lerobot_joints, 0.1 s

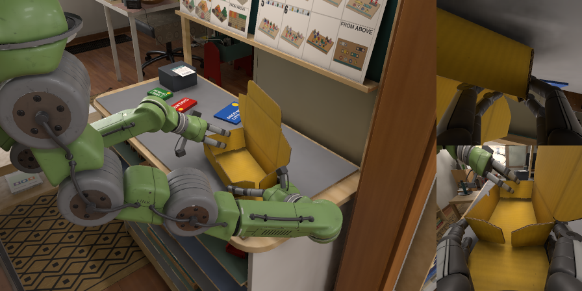R joints 23 9 44 20 114 -126 23, 535 -136 43, 10 96 -27, 100 -10 0, 126, tips 18 -77 145, 18 75 146, -18 74 146, -18 -78 144. L joints -21 -27 41 92 1 -62 -42, 569 69 73, 82 -8 -57, -3 98 -18, 24, tips 18 20 147, 18 -19 147, -18 -19 147, -18 19 147. Torso joints 668. Base. Camera -8 -737 718, 48 68 -56, 81 -59 -2
{"right_j1.pos": 22.6, "right_j2.pos": 9.3, "right_j3.pos": 43.6, "right_j4.pos": 20.2, "right_j5.pos": 113.9, "right_j6.pos": -125.8, "right_j7.pos": 23.1, "right_grip.pos": 100, "right_thumb_x.pos": 18.0, "right_thumb_y.pos": -76.9, "right_thumb_z.pos": 144.9, "right_index_x.pos": 18.4, "right_index_y.pos": 75.4, "right_index_z.pos": 145.6, "right_middle_x.pos": -18.4, "right_middle_y.pos": 74.0, "right_middle_z.pos": 146.3, "right_ring_x.pos": -18.4, "right_ring_y.pos": -78.2, "right_ring_z.pos": 144.4, "left_j1.pos": -20.9, "left_j2.pos": -26.9, "left_j3.pos": 40.6, "left_j4.pos": 92.2, "left_j5.pos": 1.1, "left_j6.pos": -61.7, "left_j7.pos": -42.3, "left_grip.pos": 19, "left_thumb_x.pos": 18.0, "left_thumb_y.pos": 20.4, "left_thumb_z.pos": 146.7, "left_index_x.pos": 18.4, "left_index_y.pos": -19.3, "left_index_z.pos": 146.8, "left_middle_x.pos": -18.4, "left_middle_y.pos": -18.9, "left_middle_z.pos": 147.1, "left_ring_x.pos": -18.4, "left_ring_y.pos": 18.7, "left_ring_z.pos": 146.8, "t1.pos": 667.6, "forward.pos": 0.0, "left.pos": 0.0, "turn_left.pos": 0.0}

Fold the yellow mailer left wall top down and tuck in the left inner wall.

{"right_j1.pos": 22.5, "right_j2.pos": 9.5, "right_j3.pos": 43.6, "right_j4.pos": 20.1, "right_j5.pos": 113.9, "right_j6.pos": -126.0, "right_j7.pos": 23.1, "right_grip.pos": 100, "right_thumb_x.pos": 18.1, "right_thumb_y.pos": -77.0, "right_thumb_z.pos": 144.7, "right_index_x.pos": 18.4, "right_index_y.pos": 71.6, "right_index_z.pos": 146.7, "right_middle_x.pos": -18.4, "right_middle_y.pos": 73.6, "right_middle_z.pos": 146.5, "right_ring_x.pos": -18.4, "right_ring_y.pos": -78.4, "right_ring_z.pos": 144.3, "left_j1.pos": -20.9, "left_j2.pos": -26.9, "left_j3.pos": 40.6, "left_j4.pos": 92.2, "left_j5.pos": 1.1, "left_j6.pos": -61.7, "left_j7.pos": -42.1, "left_grip.pos": 6, "left_thumb_x.pos": 19.0, "left_thumb_y.pos": 14.5, "left_thumb_z.pos": 145.7, "left_index_x.pos": 18.4, "left_index_y.pos": -17.5, "left_index_z.pos": 146.3, "left_middle_x.pos": -18.4, "left_middle_y.pos": -18.8, "left_middle_z.pos": 147.1, "left_ring_x.pos": -18.4, "left_ring_y.pos": 19.3, "left_ring_z.pos": 146.7, "t1.pos": 667.6, "forward.pos": 0.0, "left.pos": -0.1, "turn_left.pos": 0.0}
